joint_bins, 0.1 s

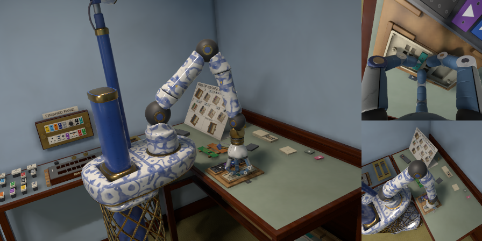R joints 21 40 -17 131 36 17 -63, 314 -197 22, -6 1 -100, 99 -11 -6, 20, tips 0 -18 133, 16 9 132, -16 9 132. Torso joints 584. Base. Camera -507 -1152 760, 48 81 -34, 83 -54 -13

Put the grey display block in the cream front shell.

125 125 125 129 126 131 130 36 128 128 128 128 128 128 128 128 128 128 128 128 128
